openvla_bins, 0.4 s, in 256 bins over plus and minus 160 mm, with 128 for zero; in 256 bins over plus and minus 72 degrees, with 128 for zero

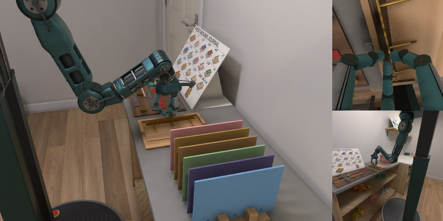R 8 8 1161, 0 88 48, -42 43 -79, 12, tips 0 -16 151, 11 7 150, -12 7 150. Base. Camera 630, 0 -87 -49

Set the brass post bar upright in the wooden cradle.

122 129 124 129 152 140 31 128 122 131 136 133 132 120 133 132 128 128 128
